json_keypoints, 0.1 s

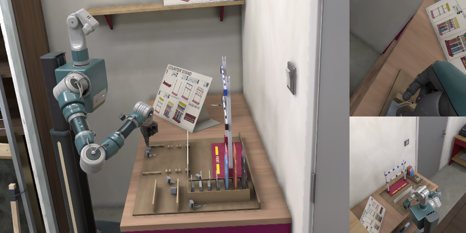R 324 21 54, 1 2 -100, -26 97 2, 6, tips 15 32 124, 16 62 125, 6 44 74, -10 40 66, -22 39 60. Base. Camera 1059 -1730 903, -30 88 -36, 95 29 -8
{"arm": {"points": [322.7, 18.4, 174.0, 327.6, 8.7, 53.8, 321.0, 33.6, 54.3], "thumb": [15.2, 31.9, 124.5], "index": [15.8, 61.7, 125.3], "middle": [6.4, 43.6, 74.4], "ring": [-10.0, 40.3, 66.0], "little": [-21.5, 39.1, 59.7]}, "base": [0.0, 0.0, 0.000]}

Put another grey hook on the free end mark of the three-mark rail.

{"arm": {"points": [322.7, 18.9, 173.9, 327.5, 10.5, 53.7, 321.4, 33.2, 54.2], "thumb": [15.2, 34.9, 124.5], "index": [15.8, 59.7, 125.3], "middle": [6.4, 43.7, 74.5], "little": [-20.7, 39.0, 59.6]}}
